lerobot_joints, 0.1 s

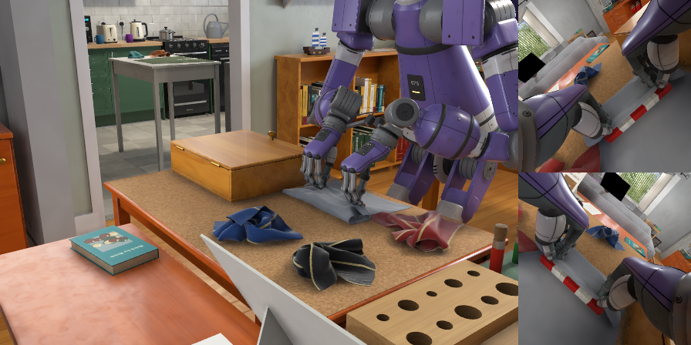R joints 29 24 -52 129 -9 -88 49, 349 -28 816, 1 0 -100, 99 14 1, 0, tips 15 39 125, 21 55 126, 4 53 126, -13 53 122. L joints 16 27 -31 133 2 -79 30, 356 101 816, 0 1 -100, -98 21 0, 0, tips 15 -39 125, 21 -53 126, 4 -52 126, -13 -50 122. Torso joints 454. Base. Camera 1189 924 1239, -54 -79 -30, -83 56 -1
{"right_j1.pos": 29.5, "right_j2.pos": 23.8, "right_j3.pos": -52.5, "right_j4.pos": 128.9, "right_j5.pos": -8.7, "right_j6.pos": -88.1, "right_j7.pos": 48.7, "right_grip.pos": 0, "right_thumb_x.pos": 15.2, "right_thumb_y.pos": 39.0, "right_thumb_z.pos": 125.1, "right_index_x.pos": 20.9, "right_index_y.pos": 54.8, "right_index_z.pos": 126.1, "right_middle_x.pos": 4.0, "right_middle_y.pos": 53.0, "right_middle_z.pos": 125.8, "right_ring_x.pos": -12.8, "right_ring_y.pos": 53.5, "right_ring_z.pos": 121.6, "left_j1.pos": 16.4, "left_j2.pos": 27.0, "left_j3.pos": -30.8, "left_j4.pos": 133.0, "left_j5.pos": 1.5, "left_j6.pos": -79.1, "left_j7.pos": 29.7, "left_grip.pos": 0, "left_thumb_x.pos": 15.5, "left_thumb_y.pos": -39.0, "left_thumb_z.pos": 125.1, "left_index_x.pos": 21.1, "left_index_y.pos": -52.6, "left_index_z.pos": 126.3, "left_middle_x.pos": 4.0, "left_middle_y.pos": -52.3, "left_middle_z.pos": 125.5, "left_ring_x.pos": -12.9, "left_ring_y.pos": -50.4, "left_ring_z.pos": 122.2, "t1.pos": 453.6, "forward.pos": 0.0, "left.pos": 0.0, "turn_left.pos": 0.0}

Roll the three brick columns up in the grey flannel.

{"right_j1.pos": 29.2, "right_j2.pos": 23.9, "right_j3.pos": -52.6, "right_j4.pos": 128.8, "right_j5.pos": -8.9, "right_j6.pos": -87.8, "right_j7.pos": 48.8, "right_grip.pos": 0, "right_thumb_x.pos": 15.2, "right_thumb_y.pos": 46.0, "right_thumb_z.pos": 125.1, "right_index_x.pos": 20.9, "right_index_y.pos": 47.8, "right_index_z.pos": 125.1, "right_middle_x.pos": 4.0, "right_middle_y.pos": 47.0, "right_middle_z.pos": 125.8, "right_ring_x.pos": -12.8, "right_ring_y.pos": 48.5, "right_ring_z.pos": 121.6, "left_j1.pos": 16.1, "left_j2.pos": 27.0, "left_j3.pos": -30.9, "left_j4.pos": 133.0, "left_j5.pos": 1.3, "left_j6.pos": -78.9, "left_j7.pos": 29.7, "left_grip.pos": 0, "left_thumb_x.pos": 15.5, "left_thumb_y.pos": -46.0, "left_thumb_z.pos": 124.1, "left_index_x.pos": 20.8, "left_index_y.pos": -47.2, "left_index_z.pos": 124.9, "left_middle_x.pos": 3.9, "left_middle_y.pos": -47.3, "left_middle_z.pos": 125.5, "left_ring_x.pos": -12.9, "left_ring_y.pos": -47.2, "left_ring_z.pos": 121.1, "t1.pos": 453.4, "forward.pos": 0.0, "left.pos": 0.0, "turn_left.pos": 0.0}
